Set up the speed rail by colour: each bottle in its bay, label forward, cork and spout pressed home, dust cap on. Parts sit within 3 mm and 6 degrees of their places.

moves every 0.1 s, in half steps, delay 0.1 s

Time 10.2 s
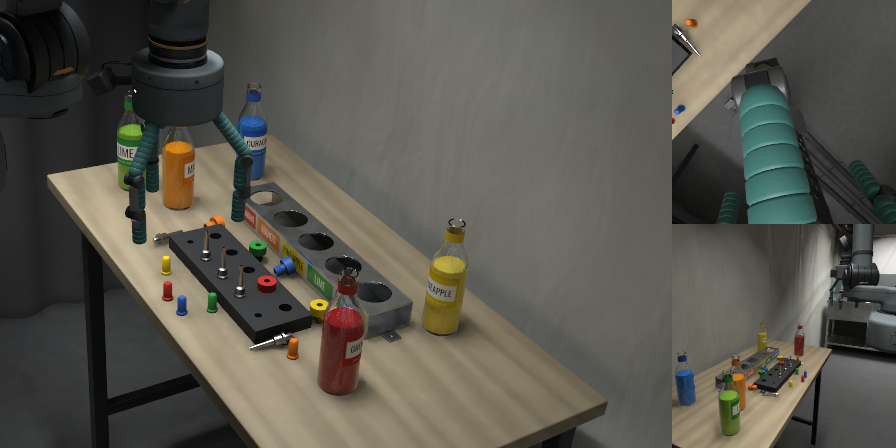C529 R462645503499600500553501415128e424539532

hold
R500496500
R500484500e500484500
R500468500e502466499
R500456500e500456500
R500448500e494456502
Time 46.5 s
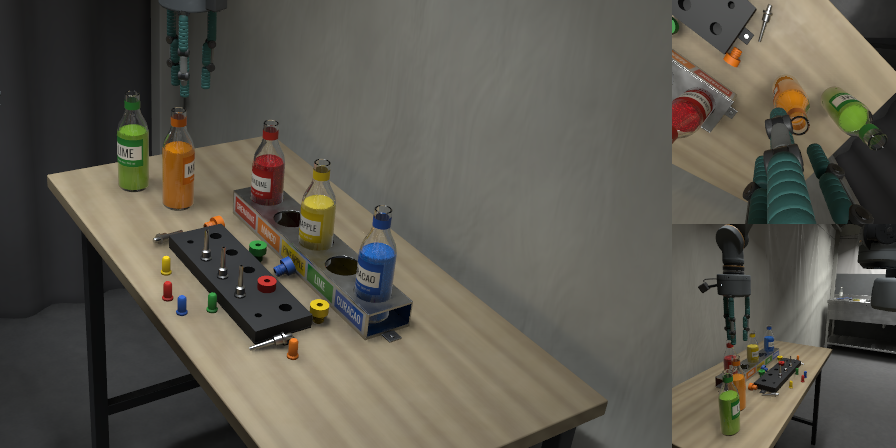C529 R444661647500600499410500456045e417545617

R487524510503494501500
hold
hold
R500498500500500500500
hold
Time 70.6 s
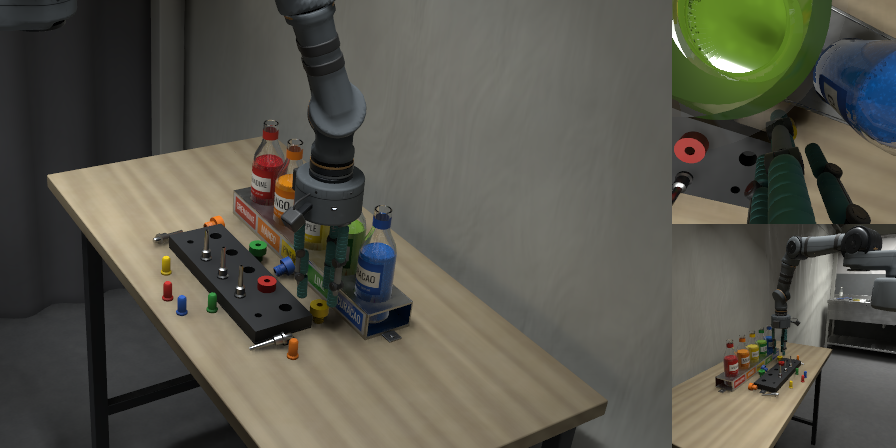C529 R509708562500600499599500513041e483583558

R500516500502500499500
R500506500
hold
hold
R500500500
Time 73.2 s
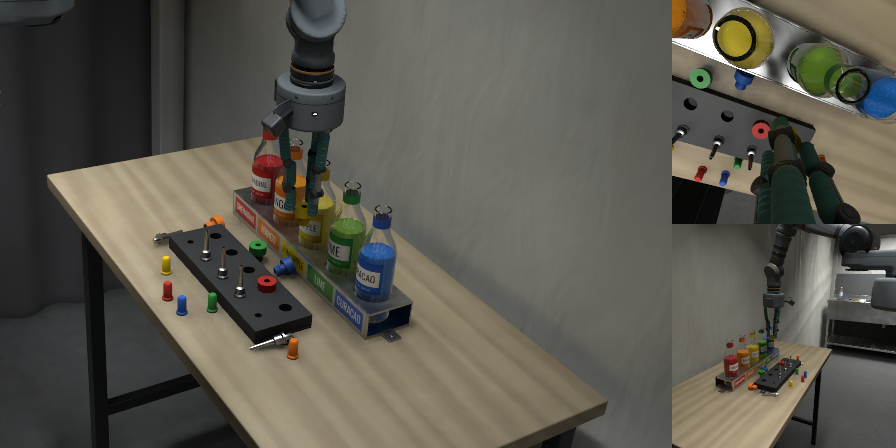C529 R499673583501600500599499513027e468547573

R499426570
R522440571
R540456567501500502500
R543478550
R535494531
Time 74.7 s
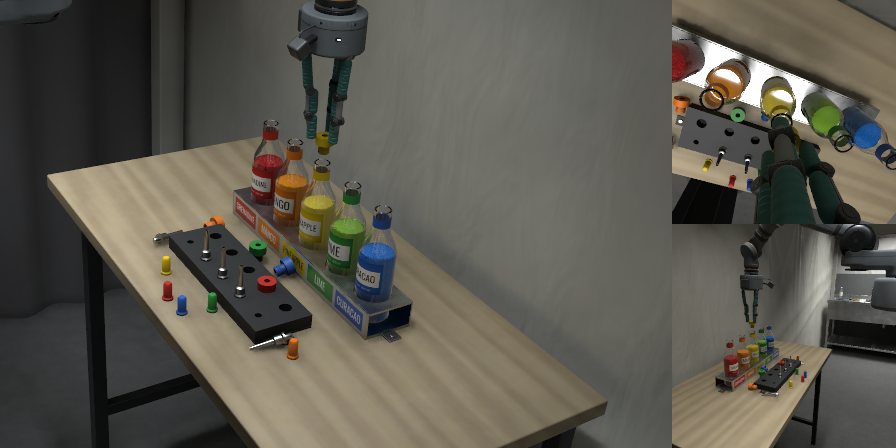C529 R506660604500600500599500513027e466550582

R500522500
R500522500
R500522500
R500520500
R500518500
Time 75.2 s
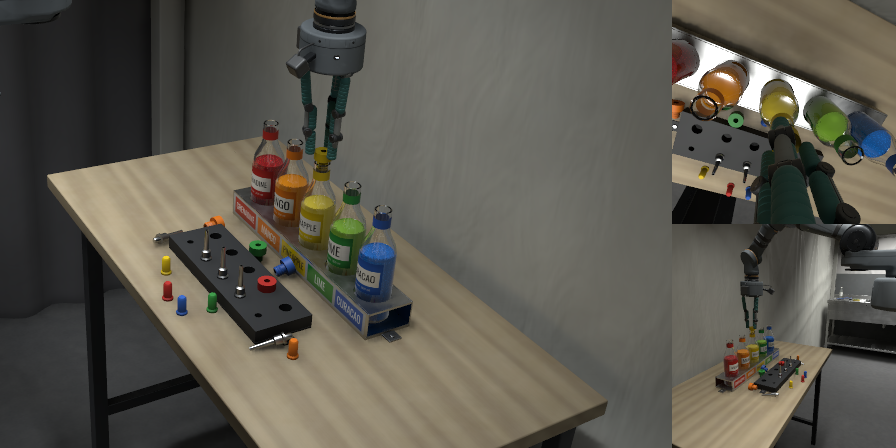C529 R506666604500600500599500513027e467554583

R500518500
R500524500
R500528500
hold
hold
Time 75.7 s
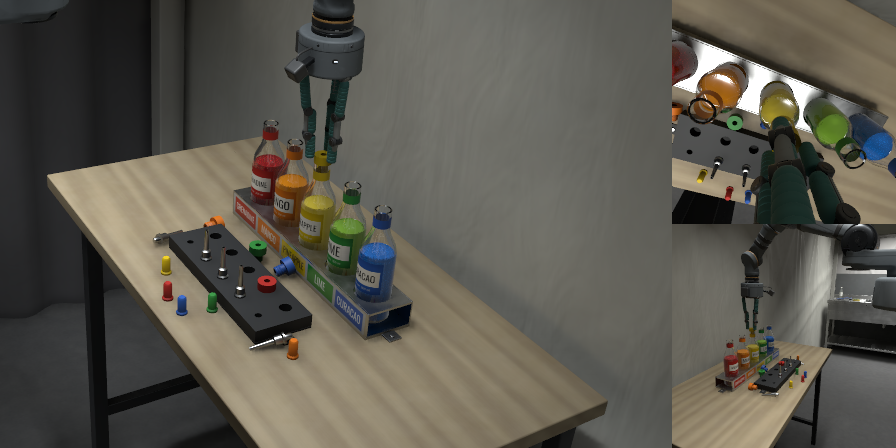C529 R506667604501600501599499513027e467554583

hold
R500514500
R500504500499500503516
R500502500
hold
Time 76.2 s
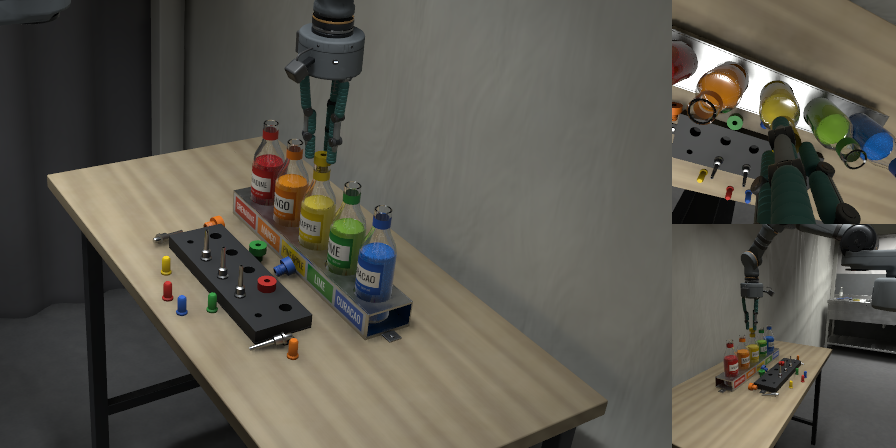C529 R506667604500600500599500513029e467554583

R499498498
hold
hold
R500498500
R496482501
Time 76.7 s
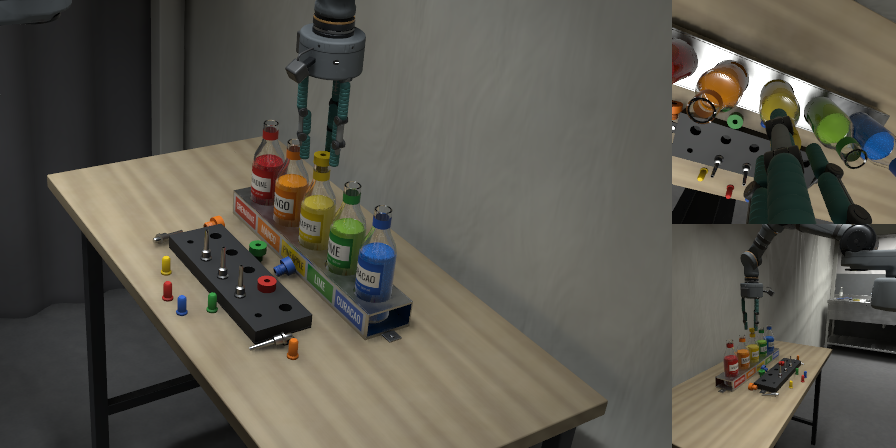C529 R506667603500600500599500513043e467554583

R488468502
R461462502
R434470502
R421506502
R421546503
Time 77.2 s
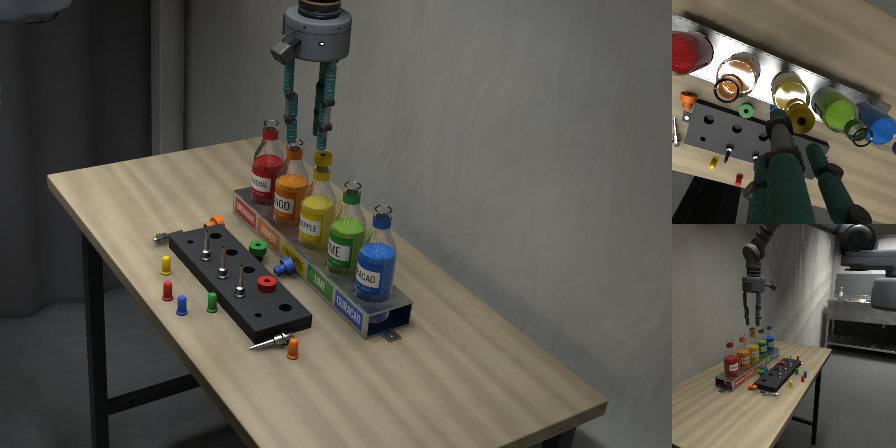C529 R496660604500600500599500513043e460543584

R440578504
R461594502
R477600499
R485600498
R491598499
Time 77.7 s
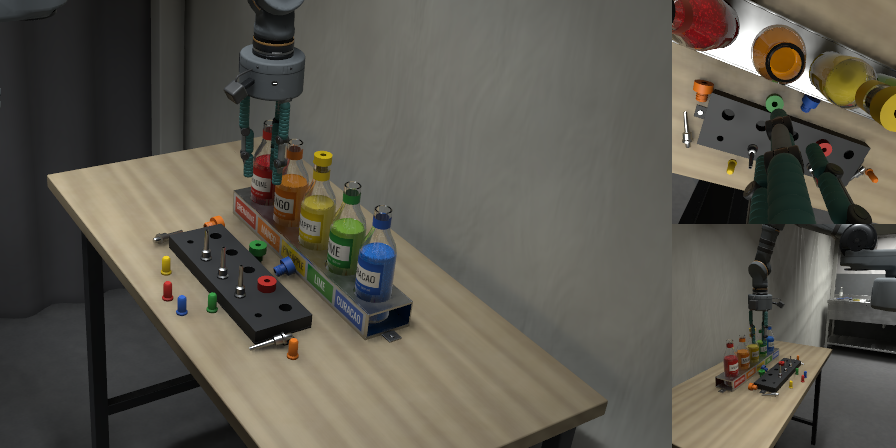C529 R483683604499600499599501513043e464558592

R496590501
R498568501
R498546501
R500522500
hold
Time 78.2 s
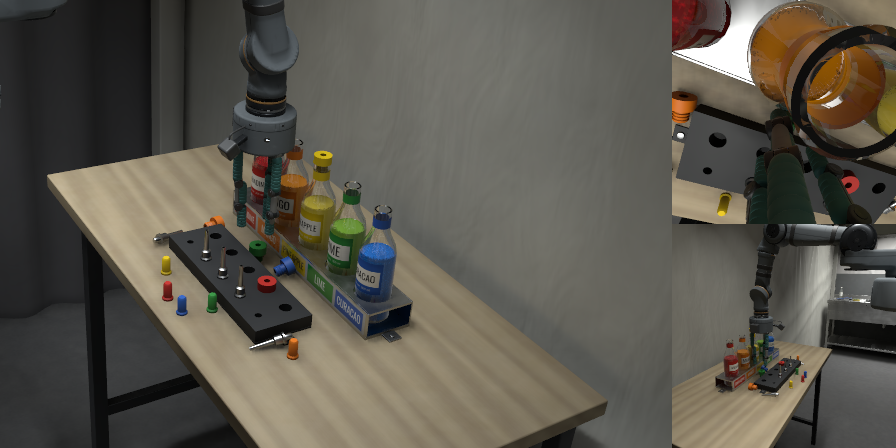C529 R482702604499600499599501513043e467573594

hold
R499522498
R499542496
R501540497
R500528500
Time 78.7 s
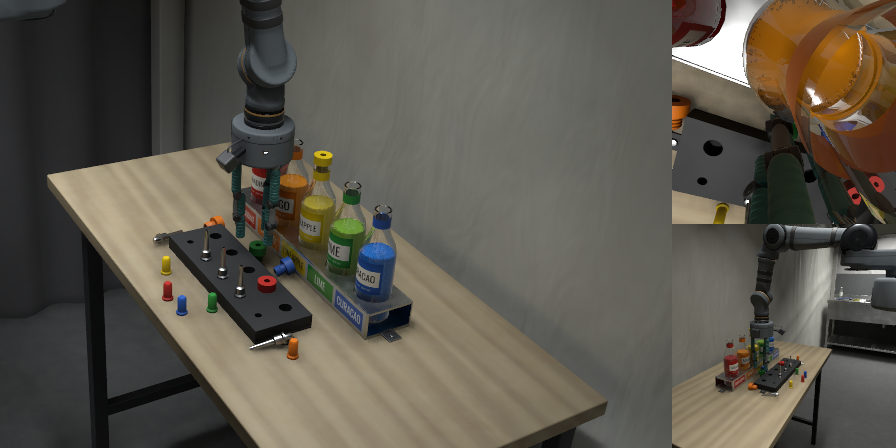C529 R482708604499600500599501513043e468579594

R500516500
R500506500
R500502500
R500500500502500499475
hold
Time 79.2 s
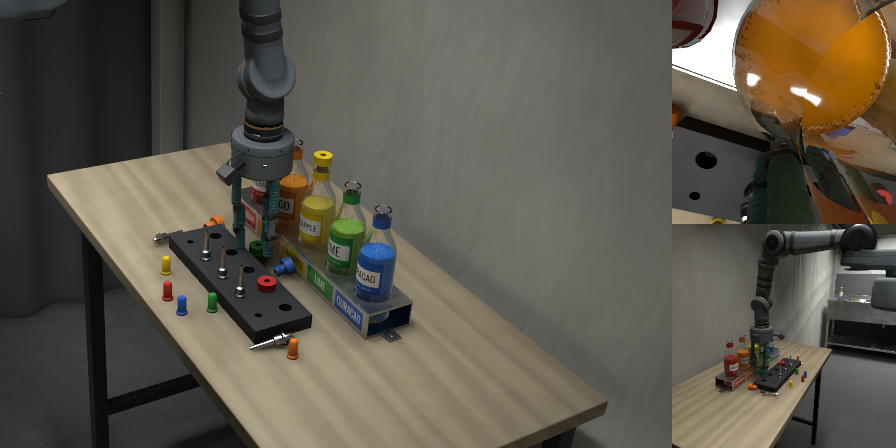C529 R482712604500600500599500513043e468581594

R500500500
hold
hold
hold
hold
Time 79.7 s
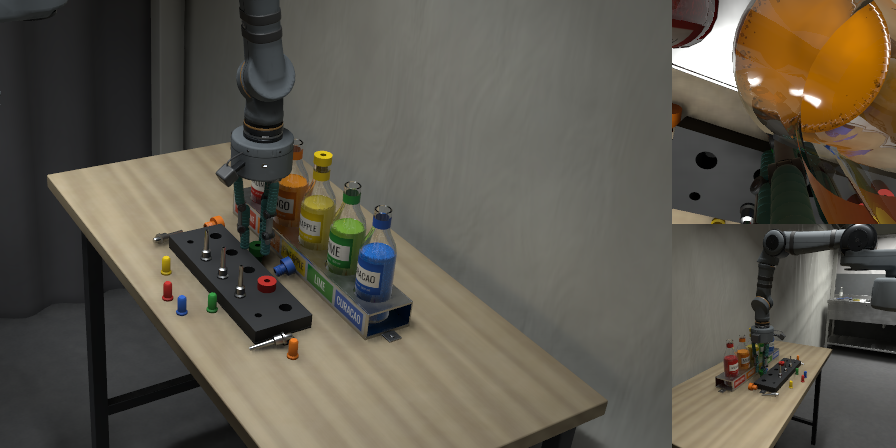C529 R482711604500600501599500513027e468581594

hold
hold
hold
R502482499
R505462494
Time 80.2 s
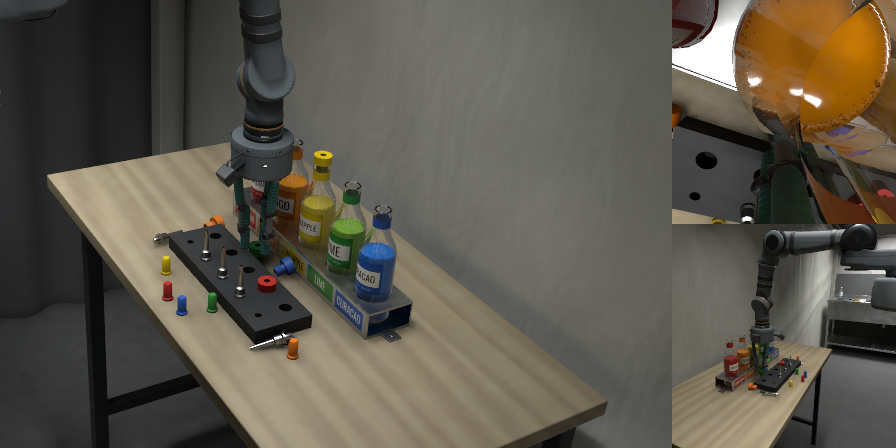C529 R482711604500600501599500513027e468580594

R514440483
R521424473
R528416462
R534414456
R538414453498500501500
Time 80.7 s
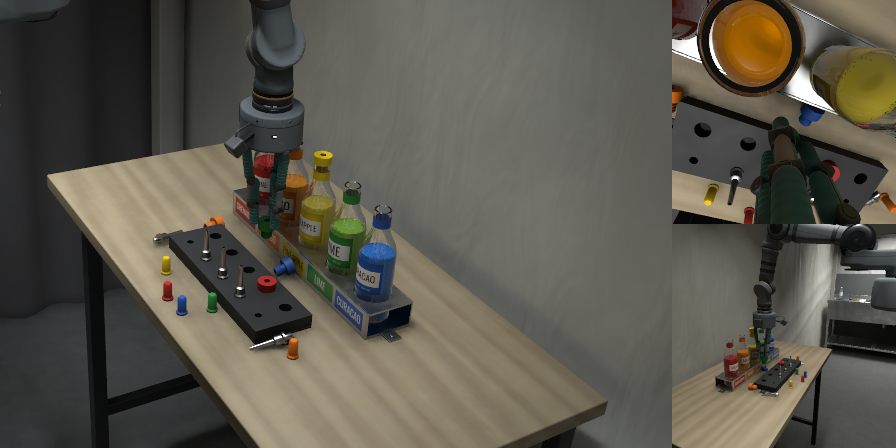C529 R487692597500600501599499513027e469561585

R539414450
R541416451e490442453
R546418454
R554422464
R565426473
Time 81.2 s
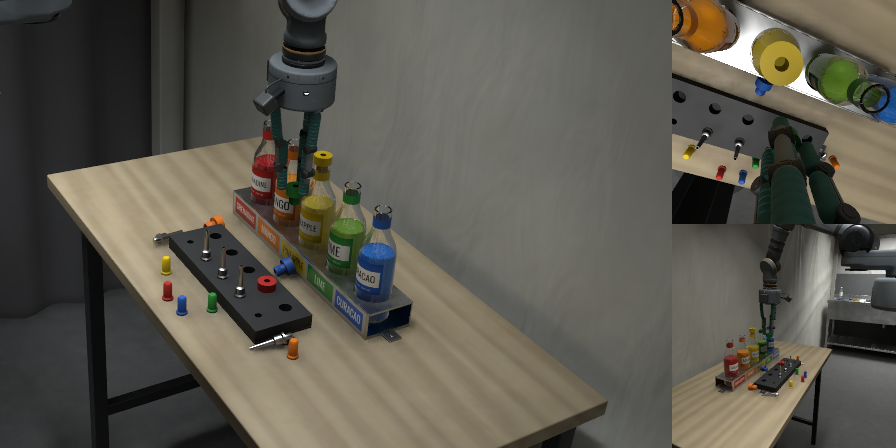C529 R499668585500600501599500513027e467545571

R575440491
R578456507
R562478518
R544492520
R523498512
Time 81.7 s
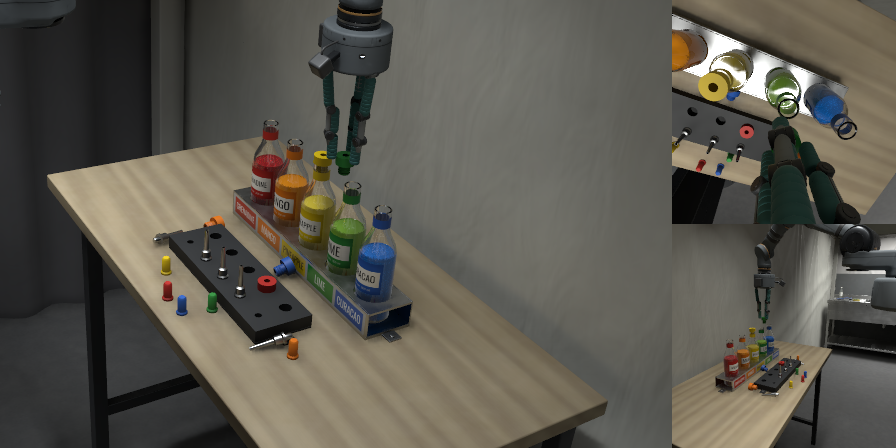C529 R517656585499600500599501513027e471550569

hold
hold
hold
R503514501
R500526500
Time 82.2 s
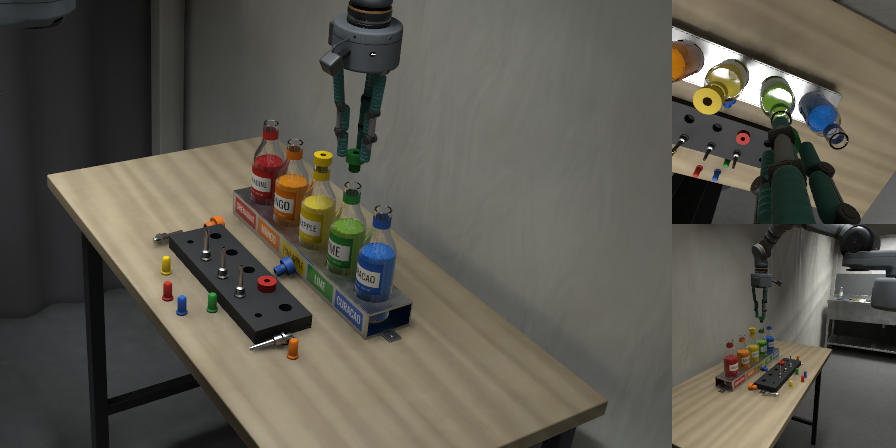C529 R518656586500600500599500513027e472551569

R500528500
R500524500
R500522500
R500522500
R500520500
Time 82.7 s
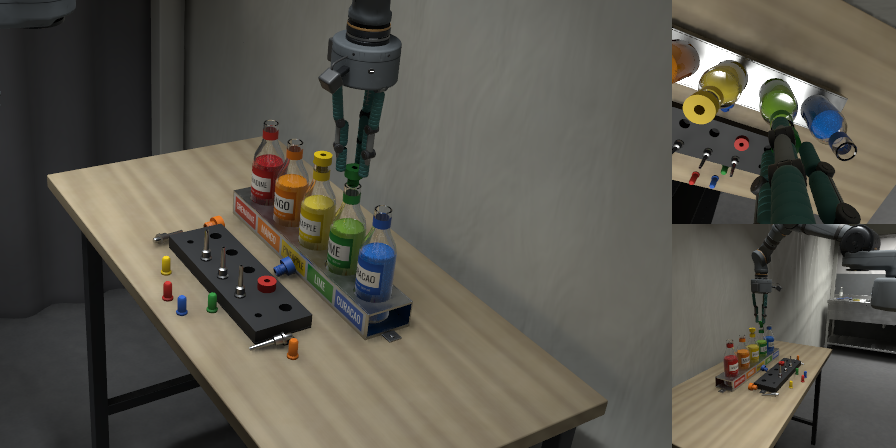C529 R518664585500600500599500513027e474555570

R500520500
R500518500
R500516500
R500522500
R500526500
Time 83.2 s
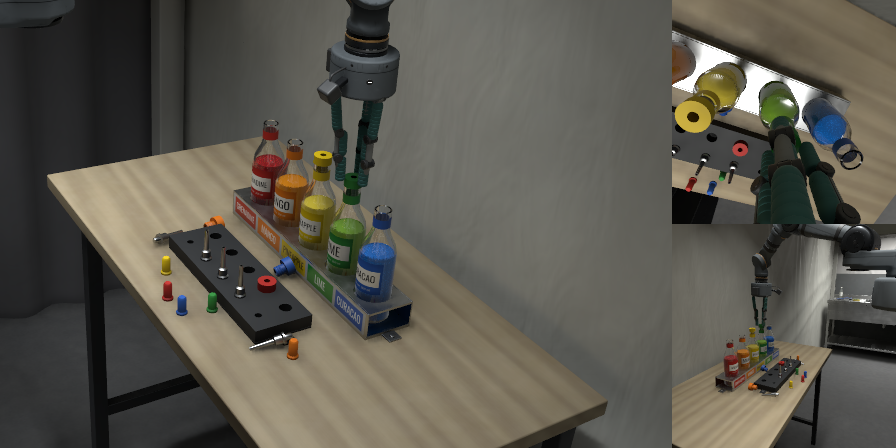C529 R518667586501600500599499513027e474557570

hold
hold
R499514498
R499504498499500503516
R500502500
